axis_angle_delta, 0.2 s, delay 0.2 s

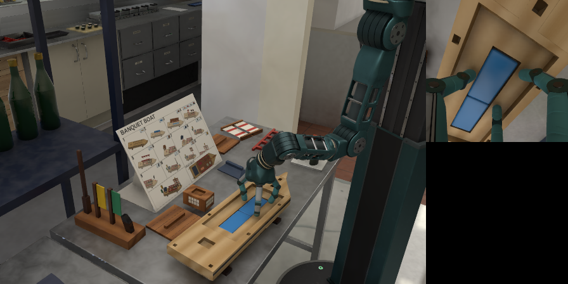R 416 -51 73, 1 -1 -100, -43 90 -1, 80, tips 0 -47 152, 42 24 152, -42 24 152. Base. Camera 1032 804 831, -41 -78 -46, -89 46 2

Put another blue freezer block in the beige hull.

position: 0.0 0.1 1.8; rotation: 0.53 -0.68 -0.51 0.5; gripper: 8.2; thumb: 0.0 0.1 0.0; index: 0.1 0.1 0.1; middle: 0.0 0.1 0.1
base: 0.0 0.0 0.0
